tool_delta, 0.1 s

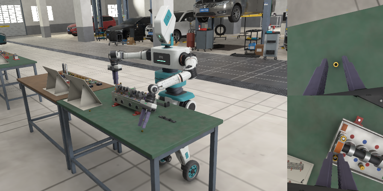R -276 575 2208, 0 100 0, 81 0 -58, 12. L -48 715 1574, -34 91 -25, -58 0 82, 35. Base. Camera 763, -1 30 95, 100 5 0

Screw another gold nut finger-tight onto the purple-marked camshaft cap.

R499500500500500500488 L492499517503500495489 B500500500
